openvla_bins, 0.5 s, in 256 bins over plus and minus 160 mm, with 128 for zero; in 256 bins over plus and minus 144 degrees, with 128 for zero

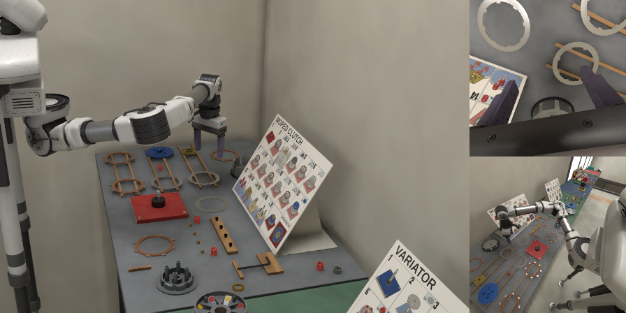R -85 -21 1936, -3 92 39, -79 -26 55, 84. Base. Camera 903, 3 -92 -40

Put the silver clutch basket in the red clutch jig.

190 135 211 128 128 128 195 128 128 128
